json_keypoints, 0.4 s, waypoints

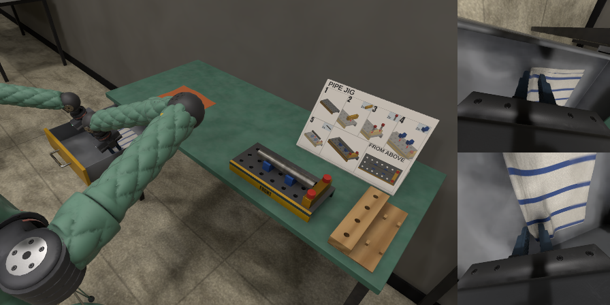R 661 216 758, 30 -8 -95, 92 -25 31, 19. L 716 424 759, 30 -9 -95, 92 -25 31, 19. Base. Camera -26 -711 1665, 68 35 -64, 48 -87 4
{"right": {"points": [625.4, 225.0, 872.4, 643.0, 220.7, 752.2, 679.2, 210.8, 764.3]}, "left": {"points": [680.2, 434.1, 872.8, 734.3, 418.8, 765.0, 698.2, 428.5, 752.7]}, "base": [0.0, 0.0, 0.000]}

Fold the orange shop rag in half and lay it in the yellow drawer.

{"right": {"points": [644.9, 219.6, 1016.1, 637.4, 221.4, 894.7, 675.1, 210.9, 898.6]}, "left": {"points": [702.8, 425.4, 1018.4, 732.3, 417.3, 900.7, 694.4, 427.5, 897.1]}}
